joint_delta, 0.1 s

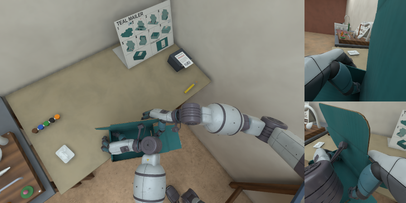R joints 30 41 -40 119 39 -66 55, 546 -71 103, -17 41 -89, 98 10 -15, 74, tips 22 20 153, 29 120 155, 6 109 154. L joints 22 10 -39 98 -44 -94 134, 652 112 35, 70 4 -71, -3 -100 -8, 30, tips 20 -29 154, 30 -79 155, 6 -82 154. Torso joints 550. Base. Camera 456 172 950, 22 -37 -90, -62 -76 16

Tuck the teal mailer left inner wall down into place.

R505498496489520499488485t500503500i501497501m500500500 L502495499491491498511497t502497499i500500500m500501500 B500500500
